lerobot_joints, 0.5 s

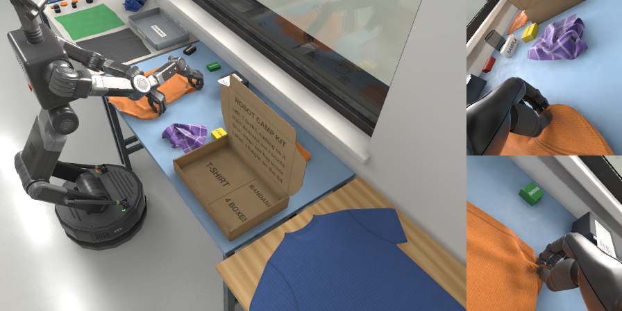R joints 60 2 -55 37 24 -52 37, 678 -74 17, 0 0 -100, 100 0 0, 0, tips 17 46 121, 24 57 125, 4 54 124, -12 50 122, -27 52 109. L joints 43 3 -70 86 30 -63 19, 404 -154 22, 0 0 -100, -59 81 0, 1, tips 16 -42 122, 20 -59 126, 4 -56 125, -12 -52 122, -28 -54 109. Torso joints 341. Base. Camera -169 -1654 1385, 39 56 -74, 82 -57 1
{"right_j1.pos": 59.9, "right_j2.pos": 1.7, "right_j3.pos": -54.9, "right_j4.pos": 36.9, "right_j5.pos": 24.2, "right_j6.pos": -51.6, "right_j7.pos": 37.1, "right_grip.pos": 0, "right_thumb_x.pos": 16.5, "right_thumb_y.pos": 45.5, "right_thumb_z.pos": 121.3, "right_index_x.pos": 24.3, "right_index_y.pos": 56.7, "right_index_z.pos": 125.2, "right_middle_x.pos": 4.2, "right_middle_y.pos": 53.6, "right_middle_z.pos": 123.8, "right_ring_x.pos": -12.2, "right_ring_y.pos": 50.1, "right_ring_z.pos": 121.9, "right_little_x.pos": -27.4, "right_little_y.pos": 52.4, "right_little_z.pos": 109.5, "left_j1.pos": 43.4, "left_j2.pos": 2.6, "left_j3.pos": -69.7, "left_j4.pos": 86.4, "left_j5.pos": 29.6, "left_j6.pos": -63.5, "left_j7.pos": 18.9, "left_grip.pos": 1, "left_thumb_x.pos": 16.3, "left_thumb_y.pos": -42.1, "left_thumb_z.pos": 122.3, "left_index_x.pos": 20.5, "left_index_y.pos": -58.8, "left_index_z.pos": 125.7, "left_middle_x.pos": 4.2, "left_middle_y.pos": -56.4, "left_middle_z.pos": 125.2, "left_ring_x.pos": -12.2, "left_ring_y.pos": -52.0, "left_ring_z.pos": 122.0, "left_little_x.pos": -28.0, "left_little_y.pos": -54.0, "left_little_z.pos": 109.5, "t1.pos": 340.6, "forward.pos": 0.0, "left.pos": 0.0, "turn_left.pos": 0.0}

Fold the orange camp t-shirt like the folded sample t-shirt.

{"right_j1.pos": 62.1, "right_j2.pos": 2.2, "right_j3.pos": -53.8, "right_j4.pos": 36.0, "right_j5.pos": 25.9, "right_j6.pos": -52.4, "right_j7.pos": 34.4, "right_grip.pos": 0, "right_thumb_x.pos": 19.4, "right_thumb_y.pos": 68.5, "right_thumb_z.pos": 108.4, "right_index_x.pos": 20.1, "right_index_y.pos": 38.8, "right_index_z.pos": 117.2, "right_middle_x.pos": 4.7, "right_middle_y.pos": 46.8, "right_middle_z.pos": 120.6, "right_ring_x.pos": -12.2, "right_ring_y.pos": 50.0, "right_ring_z.pos": 121.9, "right_little_x.pos": -27.1, "right_little_y.pos": 53.2, "right_little_z.pos": 109.5, "left_j1.pos": 47.0, "left_j2.pos": 2.1, "left_j3.pos": -69.2, "left_j4.pos": 91.7, "left_j5.pos": 32.4, "left_j6.pos": -69.6, "left_j7.pos": 20.3, "left_grip.pos": 0, "left_thumb_x.pos": 19.1, "left_thumb_y.pos": -69.9, "left_thumb_z.pos": 108.2, "left_index_x.pos": 20.3, "left_index_y.pos": -38.9, "left_index_z.pos": 117.7, "left_middle_x.pos": 4.7, "left_middle_y.pos": -46.9, "left_middle_z.pos": 120.9, "left_ring_x.pos": -12.2, "left_ring_y.pos": -50.7, "left_ring_z.pos": 122.0, "left_little_x.pos": -27.5, "left_little_y.pos": -52.5, "left_little_z.pos": 109.5, "t1.pos": 341.4, "forward.pos": 0.1, "left.pos": 0.0, "turn_left.pos": 0.0}
